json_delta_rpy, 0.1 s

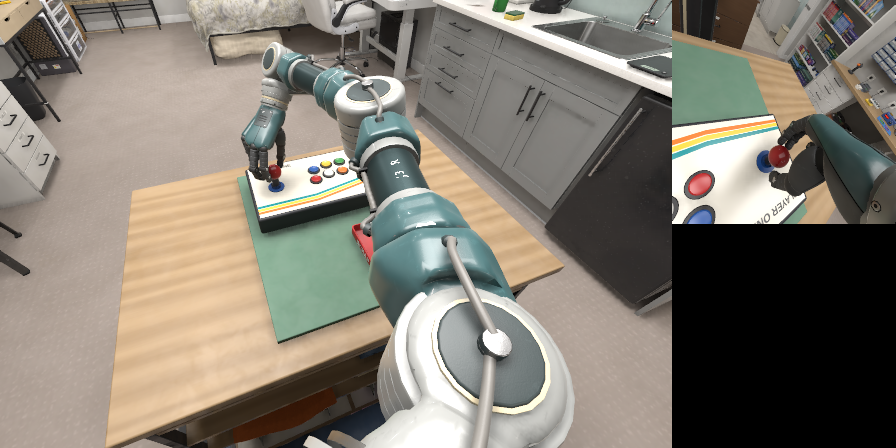R 543 -469 116, 1 1 -100, -10 100 1, 41, tips 15 19 125, 24 75 126, 6 75 126, -10 40 66, -22 39 59. Head -56 47. Camera 100 -71 556, 37 -56 -74, -83 -55 0

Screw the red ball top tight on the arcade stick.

{"arm": {"position": {"x": -0.8, "y": -0.6, "z": 0.1}}}
